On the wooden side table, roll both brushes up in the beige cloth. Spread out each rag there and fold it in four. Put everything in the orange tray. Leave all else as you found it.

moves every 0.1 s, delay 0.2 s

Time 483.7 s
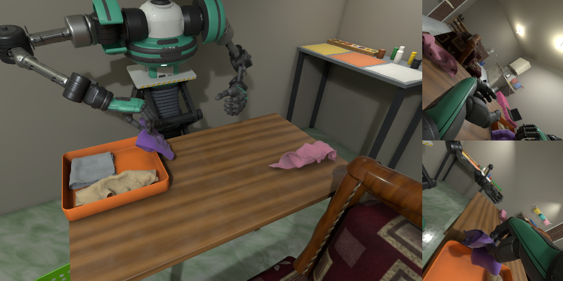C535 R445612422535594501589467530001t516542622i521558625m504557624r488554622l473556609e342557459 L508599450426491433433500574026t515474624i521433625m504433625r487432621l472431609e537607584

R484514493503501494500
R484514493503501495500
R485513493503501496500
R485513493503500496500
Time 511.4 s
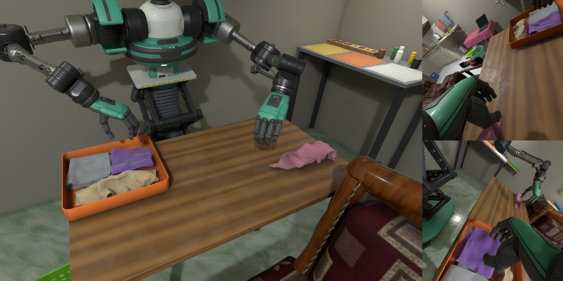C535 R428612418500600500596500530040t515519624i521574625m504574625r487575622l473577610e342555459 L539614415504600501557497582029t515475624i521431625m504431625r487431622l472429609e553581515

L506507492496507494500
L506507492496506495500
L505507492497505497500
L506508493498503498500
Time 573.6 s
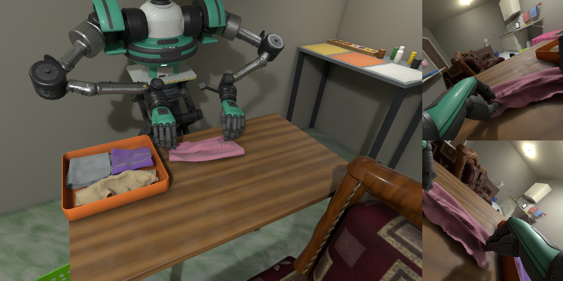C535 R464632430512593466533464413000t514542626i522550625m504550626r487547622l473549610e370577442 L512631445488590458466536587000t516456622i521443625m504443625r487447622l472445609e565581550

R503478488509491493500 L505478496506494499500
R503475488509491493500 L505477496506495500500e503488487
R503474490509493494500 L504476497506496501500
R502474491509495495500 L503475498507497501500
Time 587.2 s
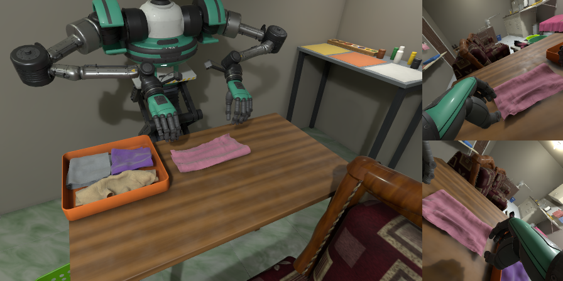C535 R466620430510598485551482416029t515525624i521569625m504569625r487569622l473572610e364567442 L517617453483595475456515588030t514476624i521431625m504430626r487431622l473429609e569572554

hold
hold
R503500500501496501500t500498500i500502500m500501500r500502500l500501500
R506499499501491501500t500497500i500503500m500503500r500503500l500502500e499493500
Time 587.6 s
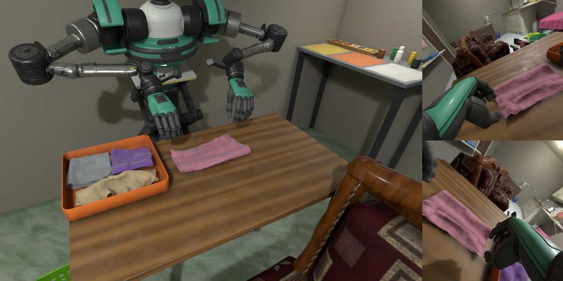C535 R466620430510598485552482416029t515525624i521569625m504569625r487569622l473572610e364567442 L518617453483596476456514588030t514476624i521431625m504430626r487430622l473429609e569572554

R508498497502488501500
R509498497502486502500t500497500i500503500m500503500r500503500l500503500
R510499498502484502500
R512499497502483502500t500497500i500503500m500502500r500503500l500503500
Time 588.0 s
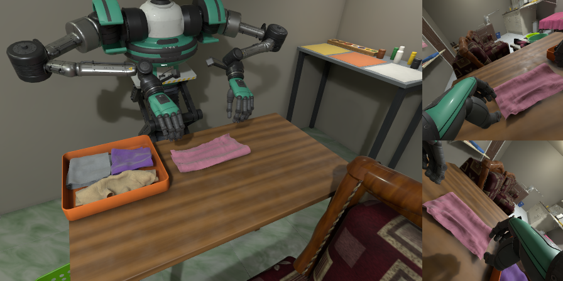C535 R469620429510599489564485425035t515522624i521572625m504572625r487573622l472574610e363564442 L518617453483596476456515588030t514476624i521431625m504430626r487430622l473429609e569572554

R512499497502482502500
R513499497502481502500t500497500i500502500m500502500r500502500l500503500
R513499498502481503500m500502500
R514499498501481503500t500497500i500502500m500503500r500502500l500502500
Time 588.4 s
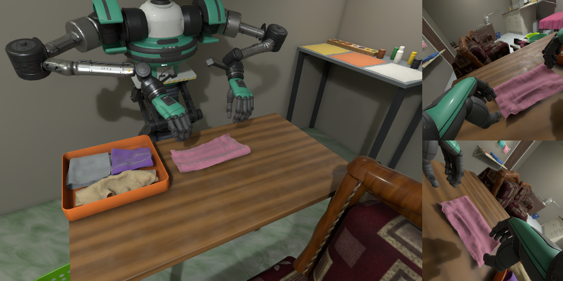C535 R473620428509599494581489443040t515519624i521575625m504575625r487575622l472577610e364562441 L518617453483596476456515588030t514476624i521431625m504430626r487430622l473429609e569572554

R514499498501482502500
R513499498501482502500t500498500i500502500m500502500r500502500l500502500e513492493
R513500498501482502500
R514500498500481501500t501498500i500502500m500502500r500502500l500502499
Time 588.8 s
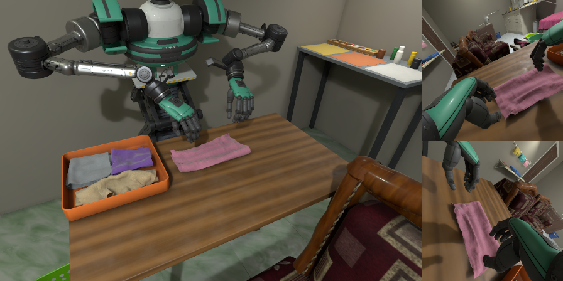C535 R479619428506600498594493466046t514517624i521577625m504577625r487577622l472580610e369560438 L518617453483596476456515588030t514476624i521431625m504430626r487430622l473429609e569572554

R515501499500481501500m500501500
R515501499500480502500t500498500i500502500m500502500r500502500l500502500
R516502500500480502500m500501500
R516503500500480501500t500498500i500502500m500502500r500502500
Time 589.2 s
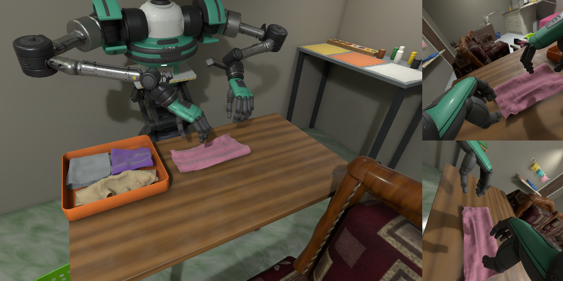C535 R485620427504600500600496492049t515515624i521579625m504579625r487579622l472582609e376559435 L518617453483596476456515588030t514476624i521431625m504430626r487430622l473429609e569572554

R515505500500480501500m500501500
R515505500500481501500t500498500i500502500m500501500r500502500l500501500
R514505500500482501500m500501500
R513505501500484501500t500498500i500502500m500502500r500502500l500502500
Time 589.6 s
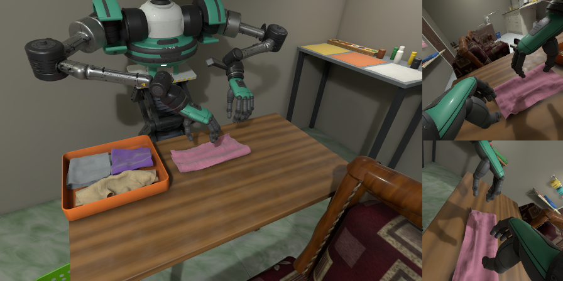C535 R491621427503600501598497519053t515513624i521581625m504581625r487581622l472583609e385561433 L518617453483596476456515588030t514476624i521431625m504430626r487430622l473429609e569572554

R510506500499487501500
R508507500499490501500m500501500
R506510500500493500500
R505513501500495500500e510505500
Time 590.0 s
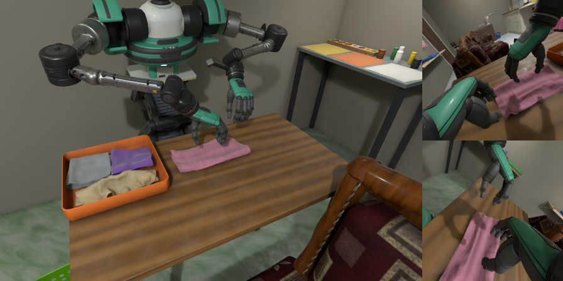C535 R496624427501600501593499537056t515511624i521582625m504582625r487583622l472585609e393565432 L518617453483596476456515588030t514476624i521431625m504430626r487430622l473429609e569572554

R503515501500496500500e508505501
R502516500e506506501
R501514500e504506501
R500512500500499500500
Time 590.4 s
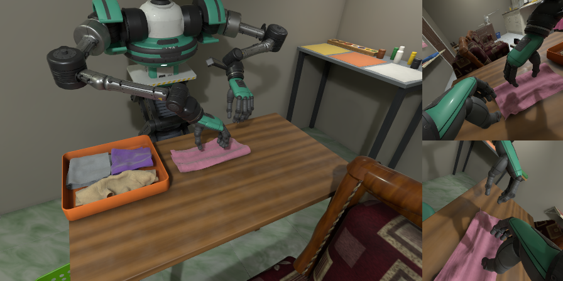C535 R497630427501600501590498543056t515511624i521582625m504582625r487583622l472585609e396567433 L518617453483596476456515588030t514476624i521431625m504430626r487430622l473429609e569571554

R500508500
R500508500
R500506500
R500504500
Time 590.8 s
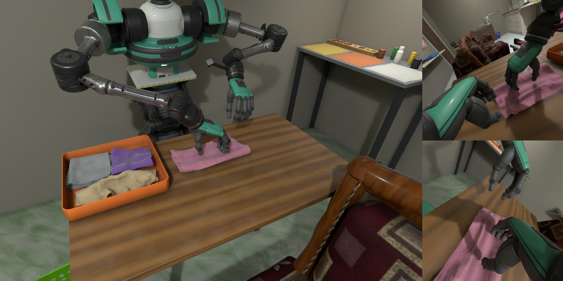C535 R497634427501600501590498544056t515511624i521582625m504582625r487583622l472585609e397569433 L518617453483596476456515588030t514476624i521431625m504430626r487430622l473429609e569572554

hold
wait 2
R500500501
R500502501
R500503500
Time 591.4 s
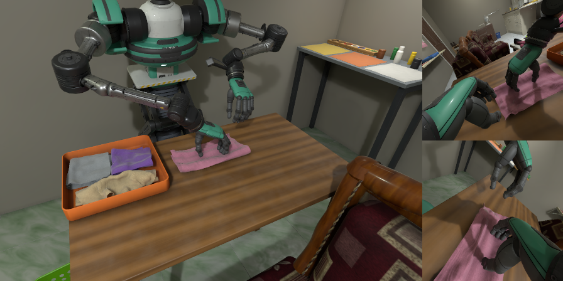C535 R497635427501600501590498544056t515511624i521582625m504582625r487583622l472585609e397570433 L518617453483596476456515588030t514476624i521431625m504430626r487430622l473429609e569572554

R500503500
R500502500
R500502500
R500503500
